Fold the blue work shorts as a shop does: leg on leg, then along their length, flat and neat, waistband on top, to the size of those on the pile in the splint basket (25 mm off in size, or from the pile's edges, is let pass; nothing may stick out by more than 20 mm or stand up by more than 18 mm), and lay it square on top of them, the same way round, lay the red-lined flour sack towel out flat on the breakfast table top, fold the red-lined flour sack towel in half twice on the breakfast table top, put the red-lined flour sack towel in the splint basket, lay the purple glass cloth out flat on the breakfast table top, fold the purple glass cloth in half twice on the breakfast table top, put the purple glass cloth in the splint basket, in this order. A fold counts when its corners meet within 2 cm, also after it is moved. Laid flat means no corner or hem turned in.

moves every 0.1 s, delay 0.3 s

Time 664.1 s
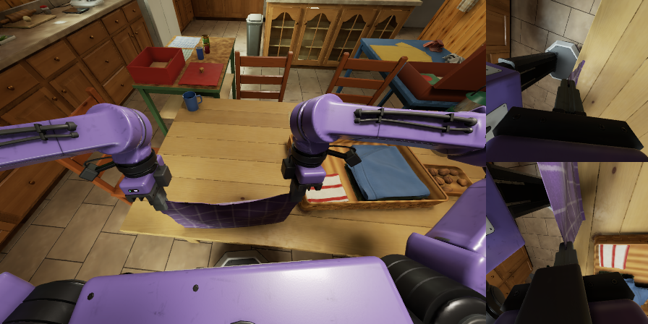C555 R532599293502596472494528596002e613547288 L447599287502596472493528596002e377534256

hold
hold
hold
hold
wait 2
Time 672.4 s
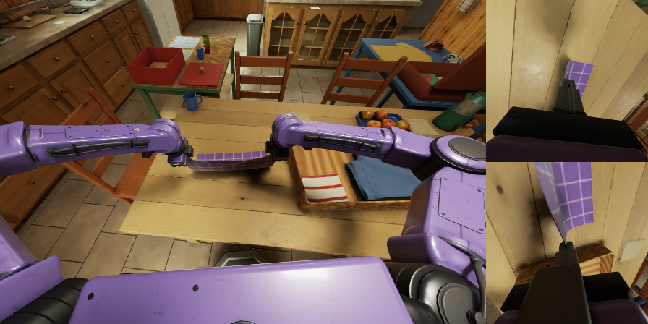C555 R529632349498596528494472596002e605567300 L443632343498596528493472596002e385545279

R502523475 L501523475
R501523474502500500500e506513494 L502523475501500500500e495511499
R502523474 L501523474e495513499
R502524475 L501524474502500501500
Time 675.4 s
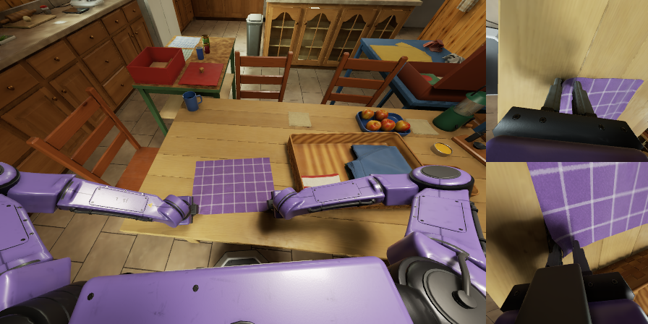C555 R531666313498595532494468595024e611583294 L446666307498595532493468594024e381562281

R500502489484500499500 L502502489484500499500
R500502490486500499500 L501502490486500499500
R500502491487500500500e497501502 L500503490487500499500
R500503492490500500500e498503501 L500503492490500499500
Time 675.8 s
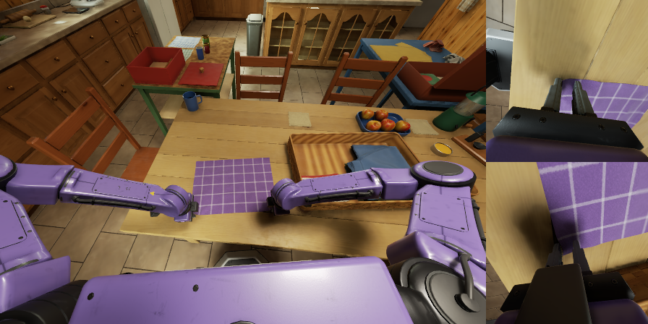C555 R531666311499599516493484598024e610581295 L446666305499599516493484598024e384558283

R501503494493500500500 L501503494493500499500
R501502496 L501502496
R501501498
hold
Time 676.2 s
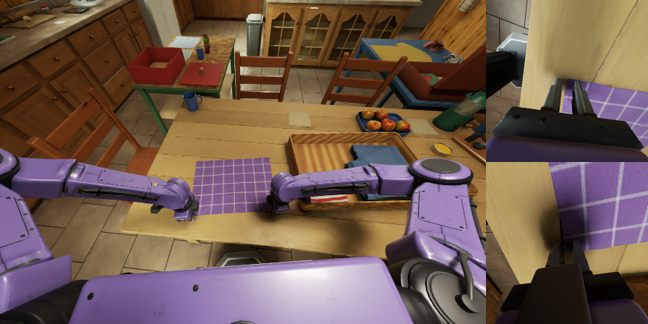C555 R532667307500600497493503600024e609581296 L446667301500600498493502600024e385557284

hold
hold
R500497500 L500498500
R500495500 L500495500
R500491501 L500492500
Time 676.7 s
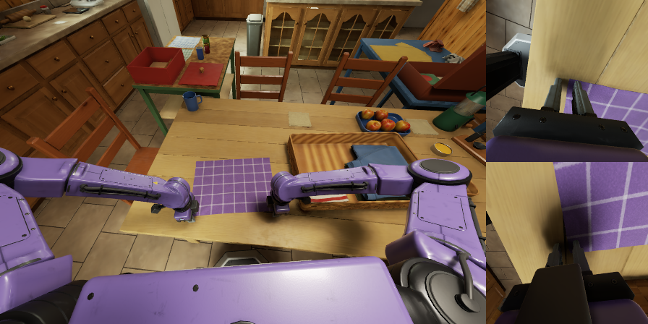C555 R532668306500600495493505600024e608581296 L446668300501600495493505600024e385558285

R500490501 L500490500
R500491500 L500491500e497496496
R499493500 L500493500e497498496
L500496500e497500497
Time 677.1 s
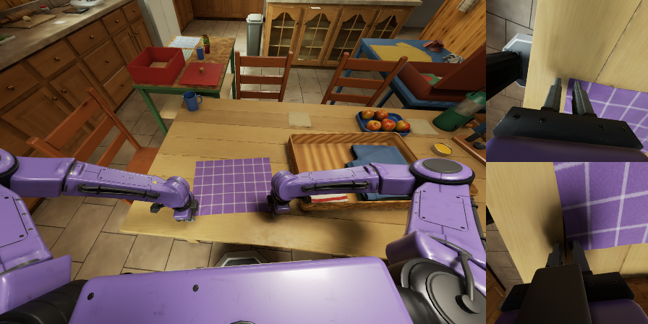C555 R532666306500600495493505600024e609580296 L446666300501600495493505600024e385557284

hold
hold
hold
R500491501500500500518 L500491502500500500518
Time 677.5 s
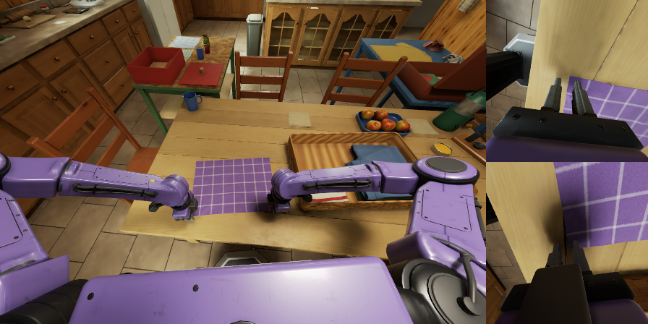C555 R532664306500600495493505600024e609579296 L446664300501600495493505600024e384556283

R500481504 L500481504
R500469509501500500500e504486498 L499469509501500500500
R499463514502500500500e502484499 L499464514
R499464523e500484501 L499464523501500500500
R499469531e496486504 L498469532
